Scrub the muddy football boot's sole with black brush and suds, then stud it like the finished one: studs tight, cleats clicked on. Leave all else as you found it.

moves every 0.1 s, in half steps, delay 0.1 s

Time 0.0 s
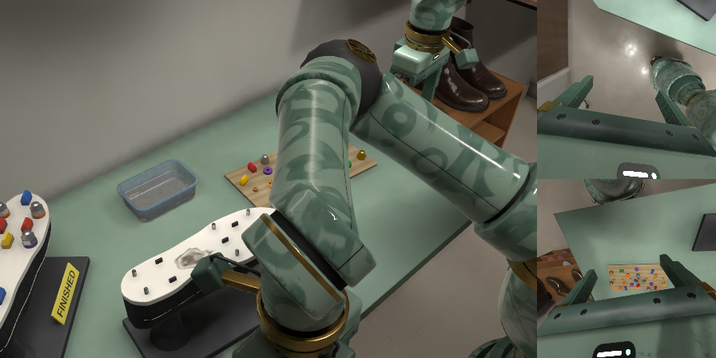C541 R560632451500600501432500427110e615578496 L504622311501600500568500573110e516576382

hold
B501503503
B504509512
R499500498 L499500498 B509519524
B513528536
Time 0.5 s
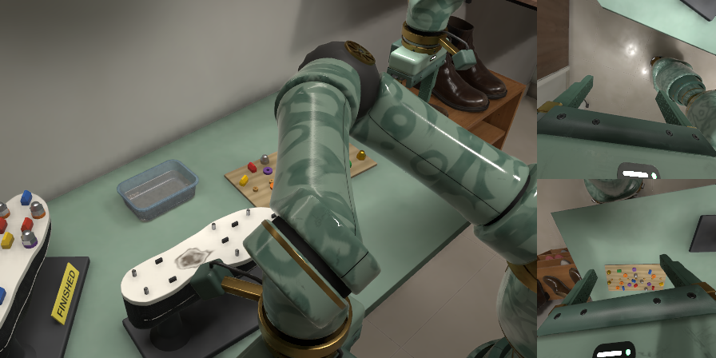C541 R554632447500600500434500425110e608578494 L503621305500600499565500576110e512576376

R495500497 B516537546
B518543554
B520549561
B520551565
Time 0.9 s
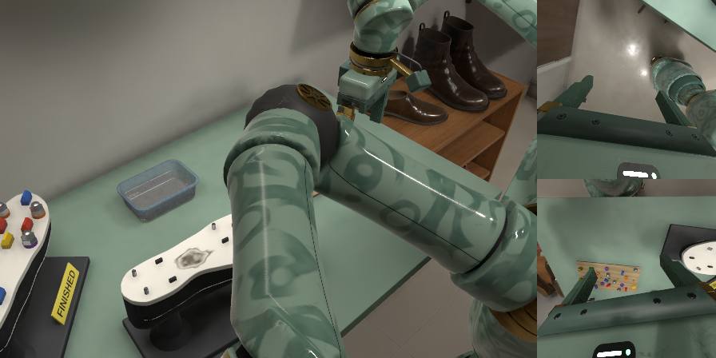C541 R528632425500600500446500416110e574578479 L499622277501600500553500585110e498576349

B521553567
L502500499 B521553566
B520550563
B518545556
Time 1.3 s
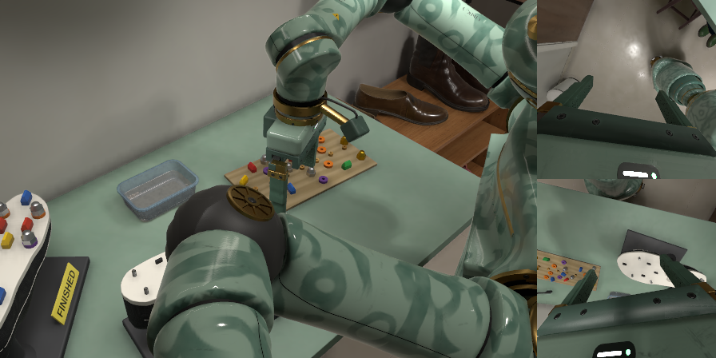C541 R501632392500600501464501407110e536578454 L501622241501600500536500593110e486576312

B516539549
B514531539
B510522528
B506513516
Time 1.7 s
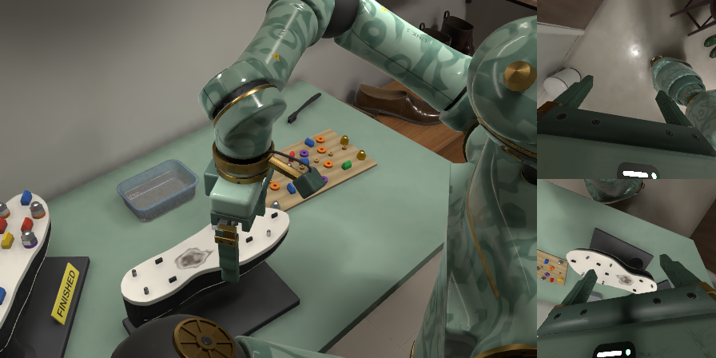C541 R487632368500600501475501403110e515578435 L505623219501600500524499597110e483576288

hold
hold
hold
hold
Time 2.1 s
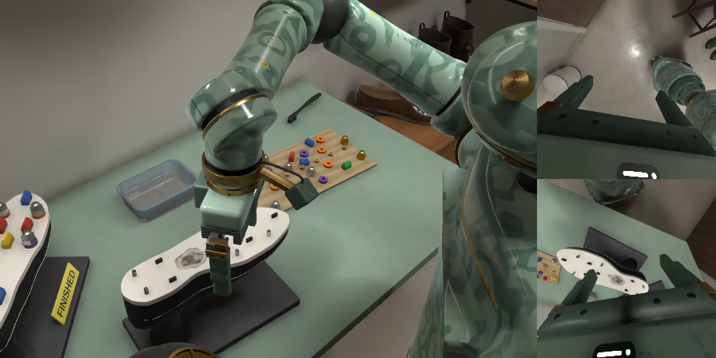C541 R487632367500600501476500403110e513578433 L506622218501600500523500597110e482576286

hold
hold
hold
R504502517500506500496
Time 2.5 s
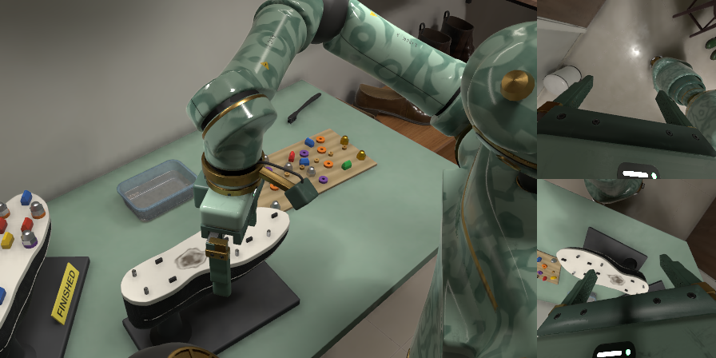C541 R487632367500600501476501403110e513578433 L506622217501600500523500597110e482576286

R507508537500512500485
R511516567500522500500
R515520593500530500488
R518522606500534500500
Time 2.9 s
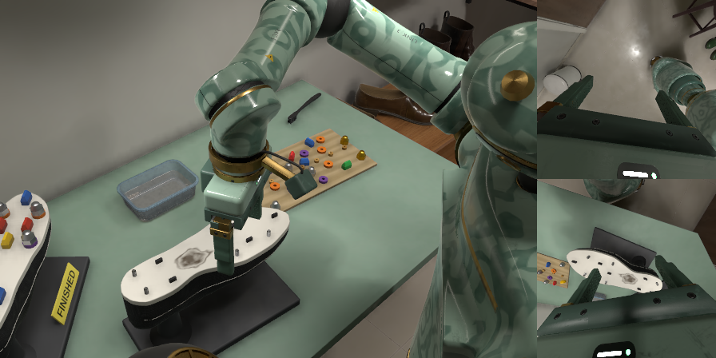C541 R489635380500600500462500408083e518580446 L506622217501600500523500597110e482576286

R519522608500536500489
R519524610500536500500
R519524610501536498489
R519524610502536499500
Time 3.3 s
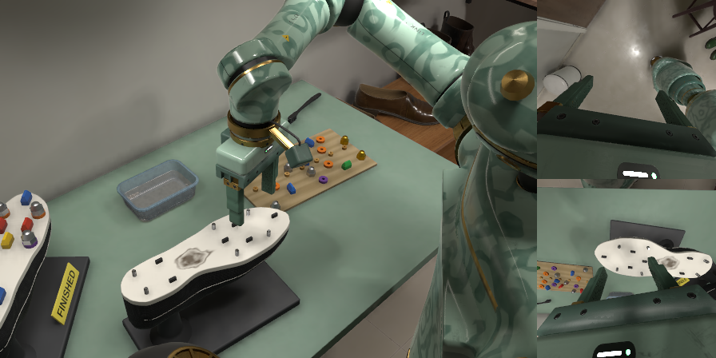C541 R493640403500600500439500421061e530585465 L506622217501600500523500597110e482576286

R519524610502538499494
R518524612502538501500
R518524612500536500500
R519524610500536500500
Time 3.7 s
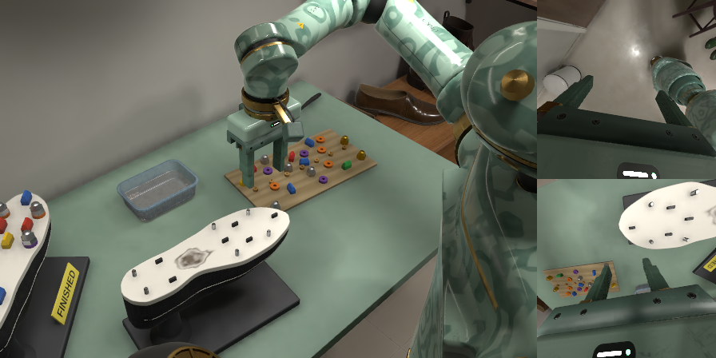C541 R497645426500600500420500440055e547591478 L506622217501600500523500597110e482576286

R517524610502536501494
R517524610502536499500
R516524612502538499500
R518526612502538501500
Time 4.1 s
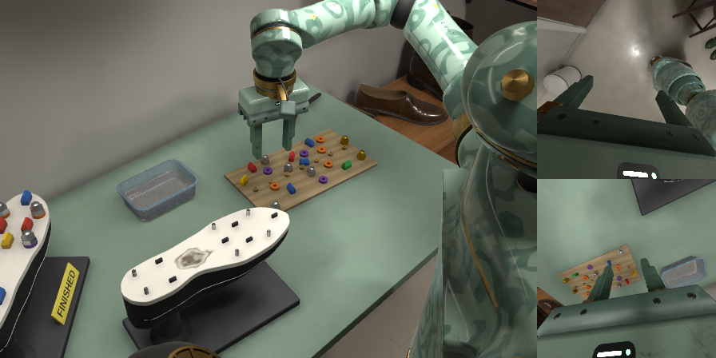C541 R501651449500600500407500463049e563597486 L506622217501600500523500597110e482576286

R518526614502536501494
R516524612500536500500
R516524612500536500500
R518526614502536501500
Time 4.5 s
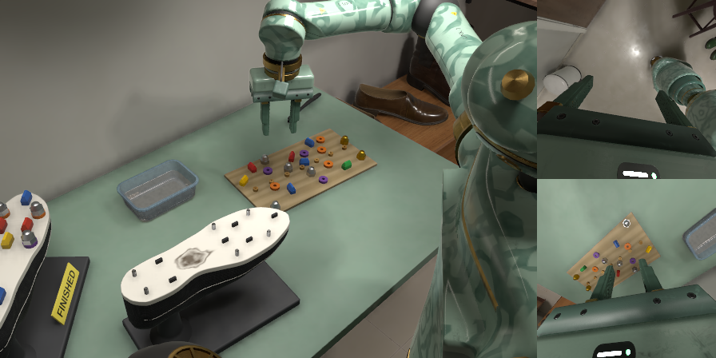C541 R505656472500600499401500489043e575603488 L506622217501600500523500597110e482576286

R518524614502538501494
R516524612502538501500
R516524612502536501500
R516524614502536501500
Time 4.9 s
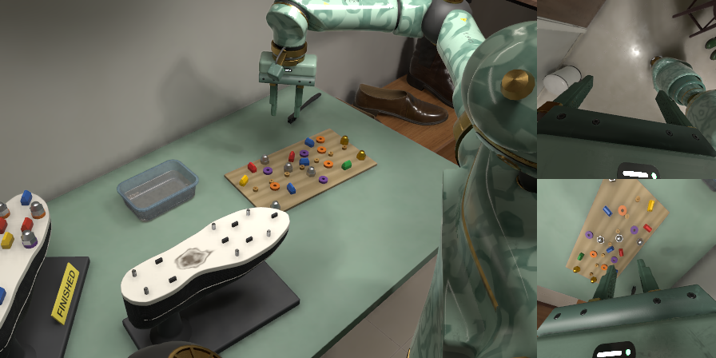C541 R509662495500600499401500516037e581606489 L506622217501600500523500597110e482576286

R516524614502536501491
R516524614502538501500
R517526610502536501500
R515532603502534501500e465496499
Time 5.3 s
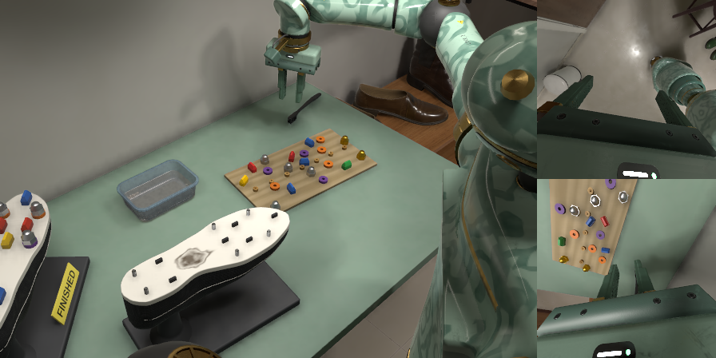C541 R513668519500600499409500542028e578608489 L506622218501600500523500597110e482576286

R512538590502530501500
R507538560502520501500
R503536528502508501500
R498520508
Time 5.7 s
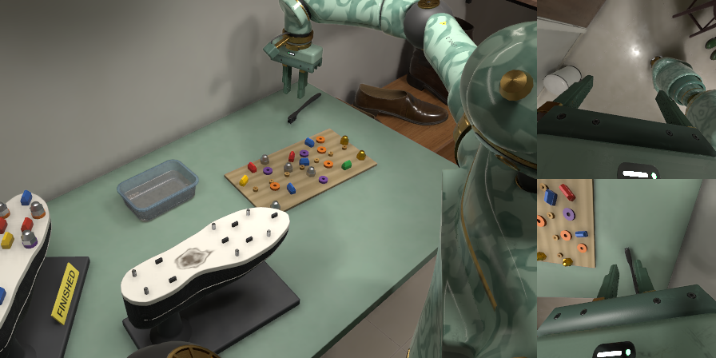C541 R515676531500600499416501555028e571609488 L506622218501600500523500597110e482576286

R499506502
hold
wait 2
R499510502
R501524504
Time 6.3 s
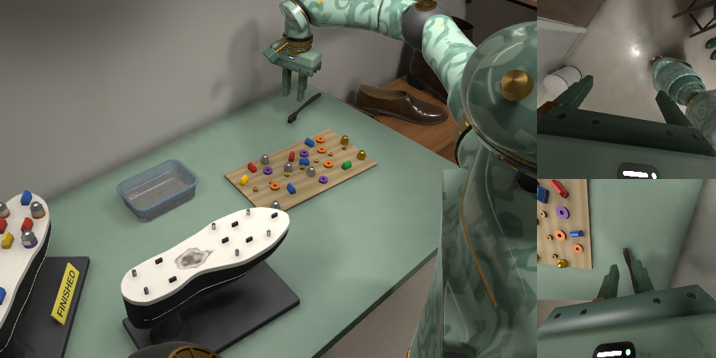C541 R515677532500600500416500555028e571609488 L506622218501600500523500597110e482576286

R503538505500498500500
R503544505
R503544503
R503540503
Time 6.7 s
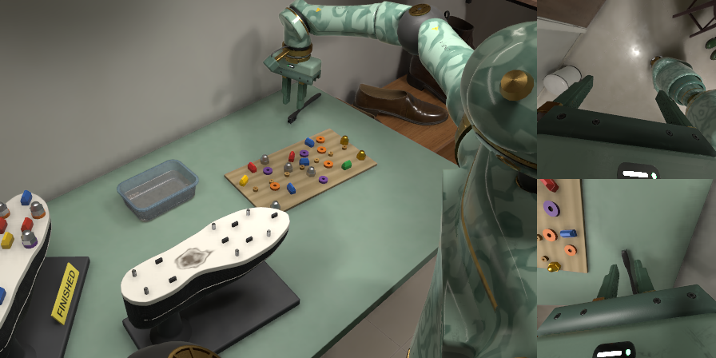C541 R515685533500600500416500554028e569612488 L506622218501600500523500597110e482576286

R501534502
R500526500
hold
hold
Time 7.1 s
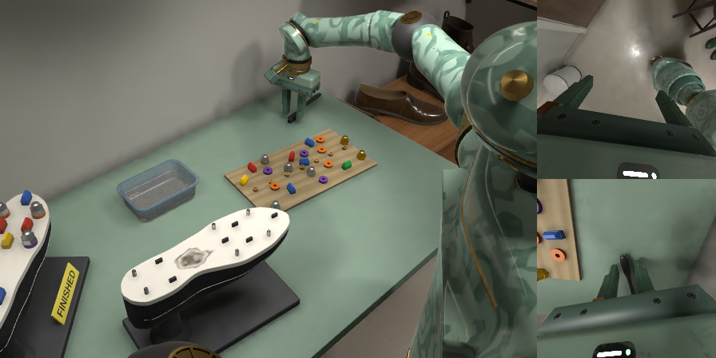C541 R515692533500600500416500554028e567615488 L506622218501600500523500597110e482576286

R502500501
R502500501500500500472
hold
hold
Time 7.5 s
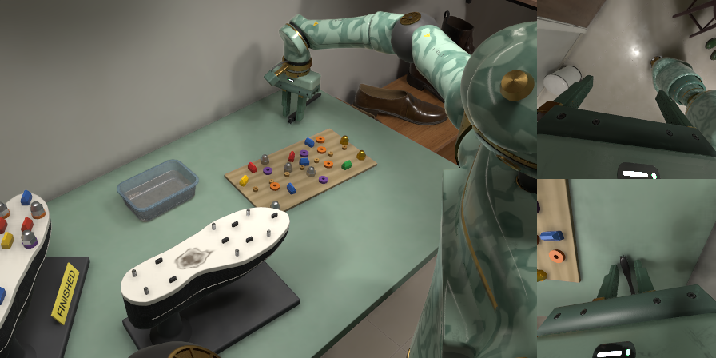C541 R516692533500600500416500554011e567615488 L506622218501600500523500597110e482576286

hold
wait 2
R500484500
R497466497500498500500
R485450479504494499500
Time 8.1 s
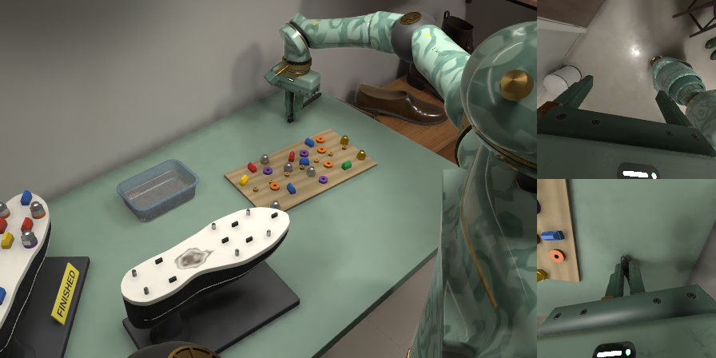C541 R515690533500600500416500554011e568613488 L506622218501600500523500597110e482576286

R466444462507490496500
R449456443512484493500
R436476430515480491500
R429488424517480492500
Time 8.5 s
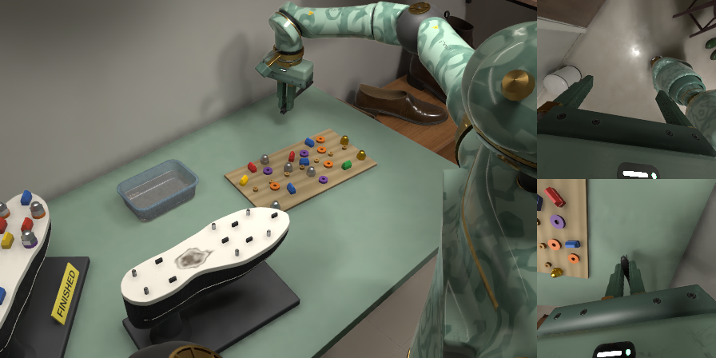C541 R507681524503600507411500546011e567609488 L506622217501600500523500597110e482576286

R429490424517480492500
R429490422516478494500
R429488424516478494500
R427488423516480496500
